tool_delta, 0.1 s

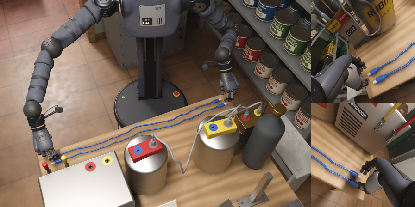R -450 1316 720, -1 100 0, 37 1 -93, 29, tips 15 25 124, 23 69 125, 6 68 125, -10 40 66, -21 39 60. L 364 1319 1047, 2 100 0, -39 1 92, 28, tips 15 -25 124, 24 -69 125, 7 -69 125, -10 -40 66, -21 -39 60. Base. Camera 2165, 1 80 60, 100 -1 0

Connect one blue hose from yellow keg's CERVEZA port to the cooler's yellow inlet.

R499502504499498500501t500500500m501501500r500500500l500500500 L500500501499500500499t500501500i499499501m500500500r500500500l500500500 B500500500
